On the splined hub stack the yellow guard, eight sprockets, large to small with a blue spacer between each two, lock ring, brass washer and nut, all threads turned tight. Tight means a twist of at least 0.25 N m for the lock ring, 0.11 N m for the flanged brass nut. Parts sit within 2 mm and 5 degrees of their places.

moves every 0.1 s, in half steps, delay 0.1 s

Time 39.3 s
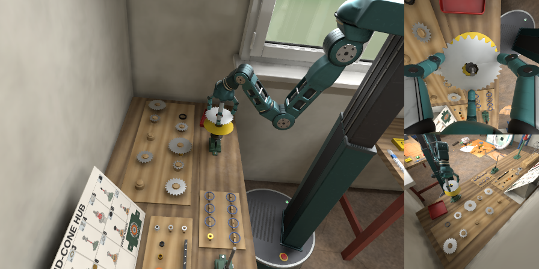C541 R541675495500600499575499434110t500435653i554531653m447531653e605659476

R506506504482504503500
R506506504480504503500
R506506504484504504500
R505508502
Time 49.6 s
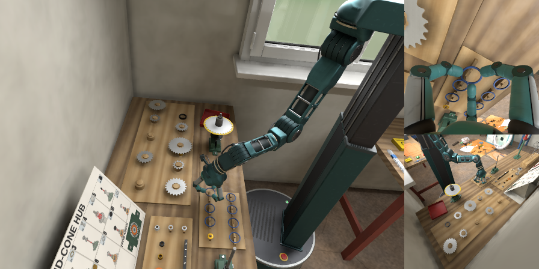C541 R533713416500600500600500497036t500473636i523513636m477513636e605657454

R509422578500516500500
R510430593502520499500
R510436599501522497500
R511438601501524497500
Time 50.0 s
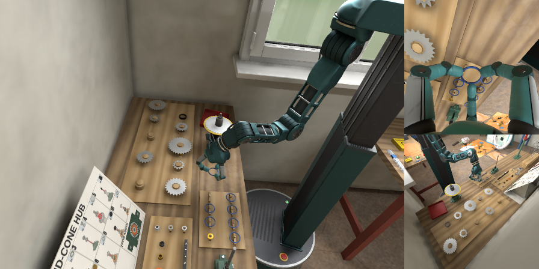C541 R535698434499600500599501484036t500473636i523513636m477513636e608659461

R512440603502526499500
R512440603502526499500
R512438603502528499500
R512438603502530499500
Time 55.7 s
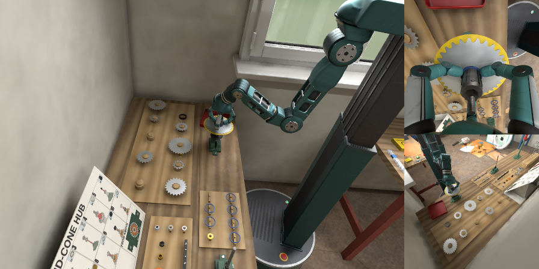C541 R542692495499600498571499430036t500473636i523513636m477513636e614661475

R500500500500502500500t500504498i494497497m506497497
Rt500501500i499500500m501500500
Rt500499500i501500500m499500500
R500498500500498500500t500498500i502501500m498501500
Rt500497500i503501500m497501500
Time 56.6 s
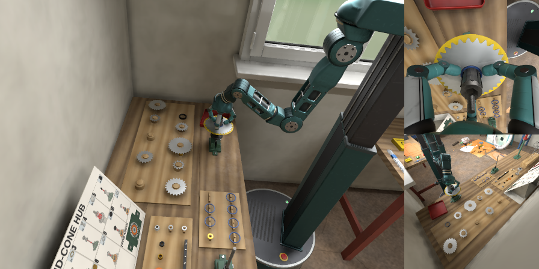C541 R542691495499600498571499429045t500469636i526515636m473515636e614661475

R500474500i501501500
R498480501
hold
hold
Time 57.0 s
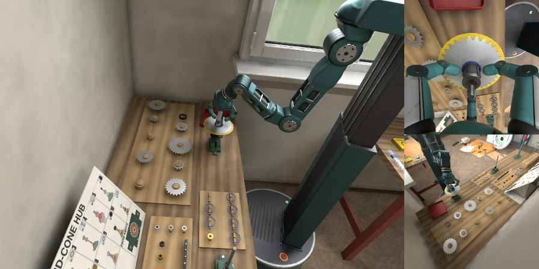C541 R542687495499600498571499430047t500468636i527516636m473516636e612661475

hold
R500486500502500499500t500496506i505503508m494503508
R500466500504500499500t500489514i510506515m490506515
R500444500t500485515i510505513m490506513
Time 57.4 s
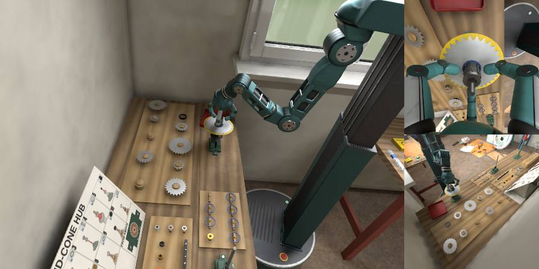C541 R542685495500600499571499430053t500466639i530518641m470517641e611660475

R496428500t500484510i515508509m485508509
R473420502500498500500t500483503i515509503m484509503
R445426502500496500500t500482500i517510501m483510501
R416460500500496500500t500482500i515509500m485509500
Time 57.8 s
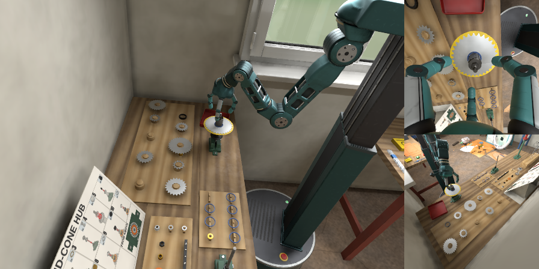C541 R536668495499600500572500431100t500442652i550529653m450529653e597656477

R396498497500494500500
R393534496500494500500t500494500m495503500
R401556493500494500500
R410572490501494502500
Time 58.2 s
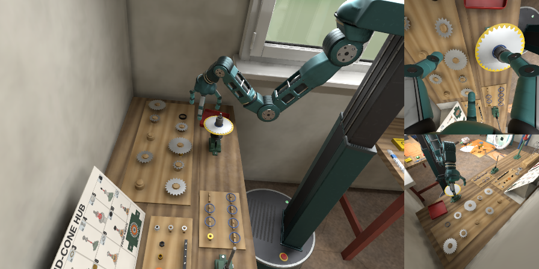C541 R518671495501600500575499433122t500431653i560535653m440534653e587651477

R417578485
R428588481499496503500
R439594474499494503500
R459592471501494504500
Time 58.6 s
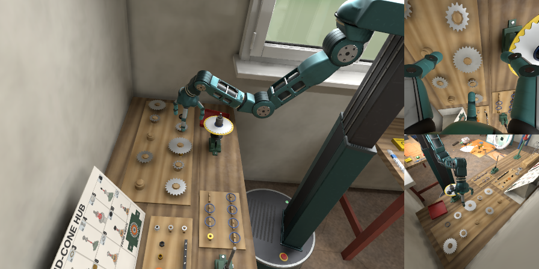C541 R500690491501600499577498437122t500431652i560535652m440535653e578645476

R479580467501494504500
R495564470499494503500
R503546475499496503500
R505528485
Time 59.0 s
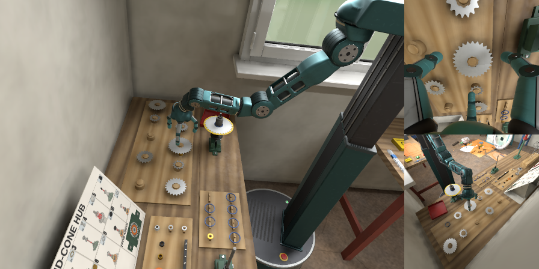C541 R498703485500600500580499439122t500431652i560535652m440535653e578644473

R503516492
hold
hold
R500500500
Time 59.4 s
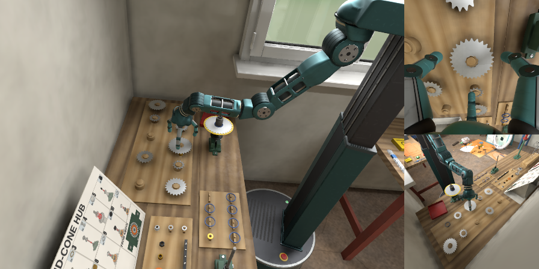C541 R498705484500600500580500440122t500431652i560535652m440535653e578645473

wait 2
R500510500500498500500
R500522500
R500536500
R500544500
R500540500502500499500
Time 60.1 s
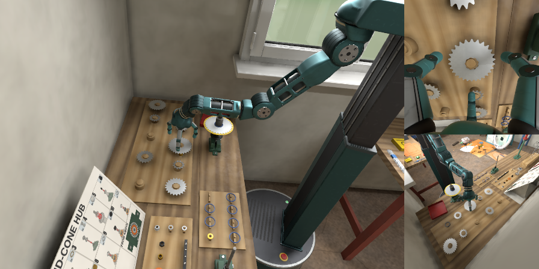C541 R498711484500600500580500440122t500431652i560535652m440535653e578645473

R500530500
R500518500
hold
R500502500
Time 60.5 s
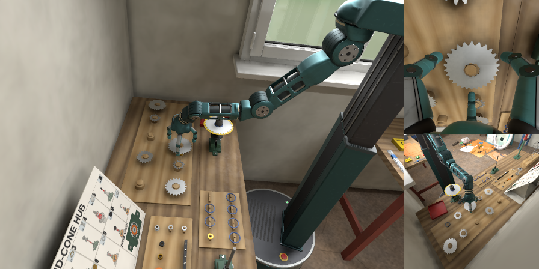C541 R498716484501600500580500440122t500431652i560535652m440535653e576644473

hold
hold
hold
Rt500507500i495497500m505497500
Rt500513500i490494500m509495500
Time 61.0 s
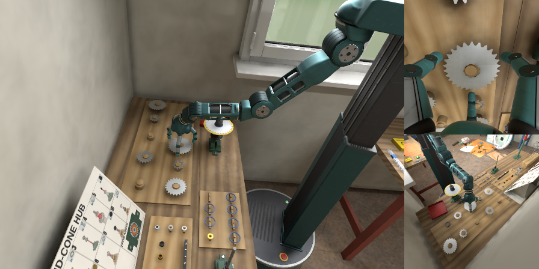C541 R498716484500600500580500440120t500432652i559534652m441534653e577644473

Rt500512500i490494500m510494500
Ri490494500m510494500
Rt500504500i489494500m499501500
Rt500503500
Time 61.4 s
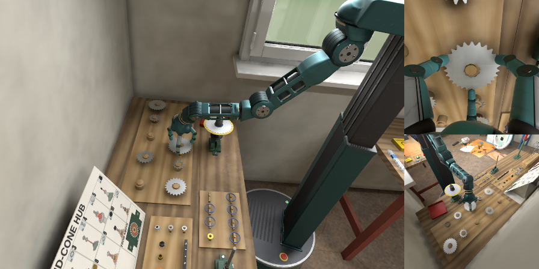C541 R498716484500600500580500440098t500443652i549529652m450529652e577644473

Rt500505500i500500501
Rt500507500i502501500
Rt500499500i495497500m506497500
Rt500505500i487493499m514492500
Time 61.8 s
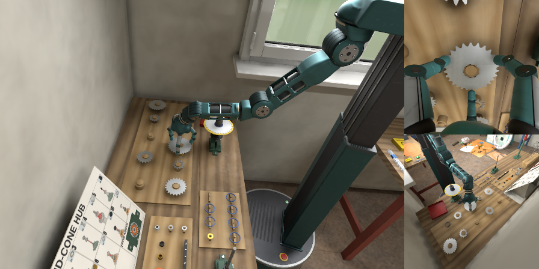C541 R498716484500600500580500440098t500446653i549528653m447531652e576644473

R502502499t500511499i479488497m521488498
Rt500513499i478487496m519489498
hold
R500502500
hold
R500500500i479487497
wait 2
R500490500
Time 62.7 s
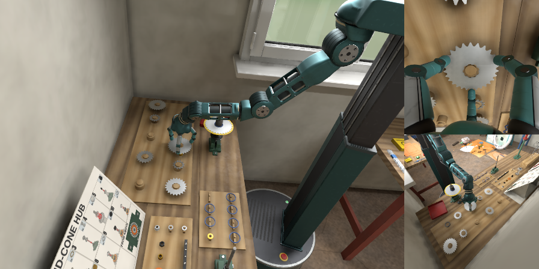C541 R498716484500600500580500440096t500445653i548528653m450529652e577644473

R502478499
R502456499
R505436502500502500500
R510412505500504500500
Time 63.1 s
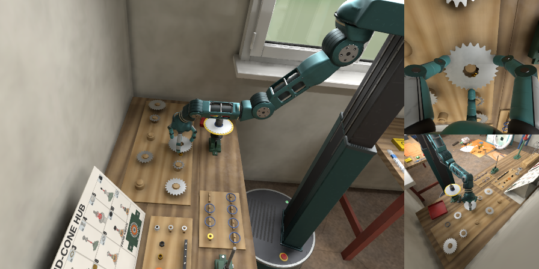C541 R499710484500600500580500440096t500445653i548528653m450529652e579645473

R518398508500506500500
R527392509500506500500
R535392512499508498500i480487497
R547398516499512498500i480487497
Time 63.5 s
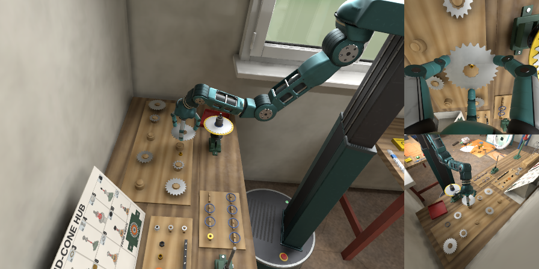C541 R503689485499600500578501437096t500445653i548528653m450529652e581647473

R559408520499516498500i480487497
R573418523499520498500i480486497
R582426524499522498500i480486497
R595448523501522497500i480486497
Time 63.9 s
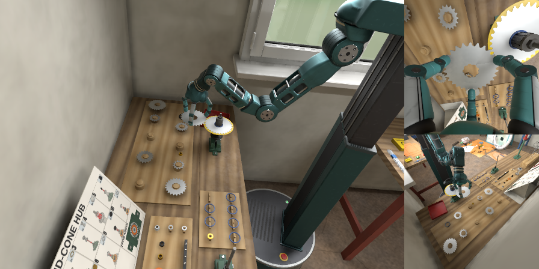C541 R516671490499600500570501428096t500445653i548528653m450529652e585649475

R604470524501518497500i480486497m519488499
R605492522i480486497
R595508519499502498500i480486496m519488498
R563522512499508498500i480486497m519488498
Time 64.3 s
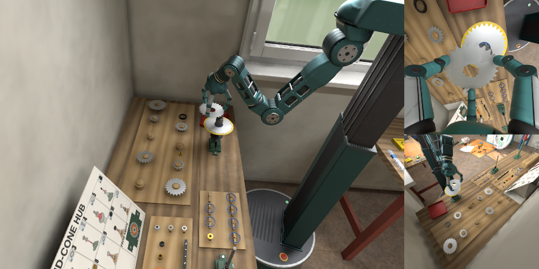C541 R536666494499600500562501422096t500445653i548528653m450529653e596656476

R526530507499520498500i480486497m519488498
R503534501501522497500i480486497m518488498
R497534499501516497500i480486497m518488498
R500526500i480486497m518488498
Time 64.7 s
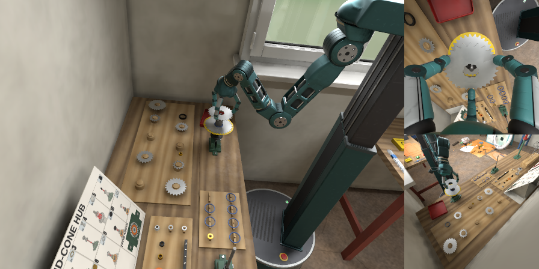C541 R542672495500600500553500415096t500445653i548528653m450529653e601658475

R500514500500504500500i480486497m518488498
R501504502i480485497m518488498
R500500500i480485497m518488498
R500500500i480485497m518488498
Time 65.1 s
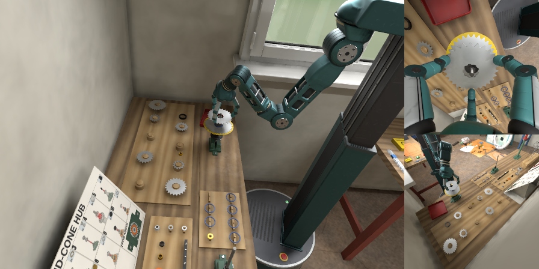C541 R542675495500600500551500414096t500445653i548528653m450529653e602658475

Ri481485497m518488498
Ri481485497m518488498
Ri481485497m518487498
Ri481485497m518487498
Ri481485497m518487498
Ri481485497m518487498
Ri481485497m518487498
R500500500498502501500i481485497m518487498
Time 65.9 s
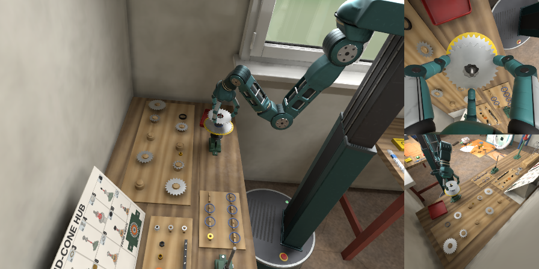C541 R542675495500600500551500414096t500445653i548528653m450529653e602658475

R503502503491502505500i481484497m518487498
R507506506482502509500i481484497m518487498
R509508507479502512500i481484497m518487498
R507508506484502508500i481484497m518487498
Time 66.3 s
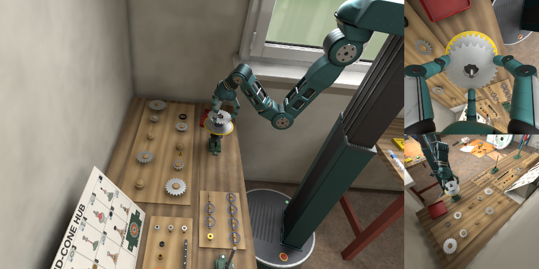C541 R542676496495599490550494413096t500445653i548528653m450529653e605659477

R503506503i481484497m518487498
R500506500i481484497m518487498
R499504496i481484497m518487498
R498502494502500499500i481484497m518487498
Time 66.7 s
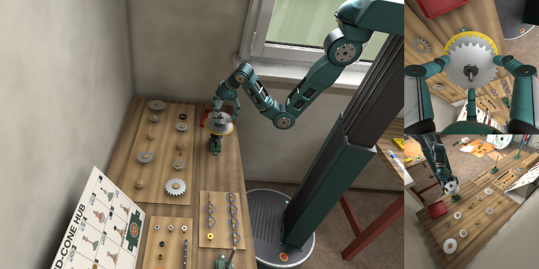C541 R543677496493599487549492413096t500445653i548528653m450529653e606659478

R498500494506500498500i481484497m518487498
R497498497509500495500i481484497m518487498
R497498497510500494500i481484497m518487498
R499500496512500493500i481484497m518487498
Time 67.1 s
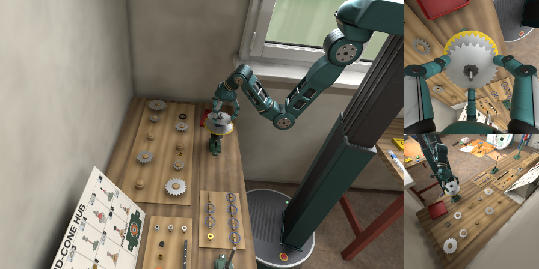C541 R542677495496600491549495413096t500445653i548528653m450529653e606659477

R499500496514500492500i481483497m517487498
R499502498i482483497m517487498
R500506500503500497500i482483497m517487498
R500510500i482483496m517487498
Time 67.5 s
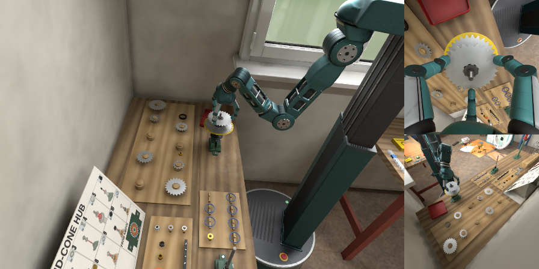C541 R542678495500600499549499413096t500445653i548527653m450529653e604659475

R500512500i482483497m517487498
R500512500i482483497m517487498
R500512500i482483497m517487498
R500510500i482483496m517487498
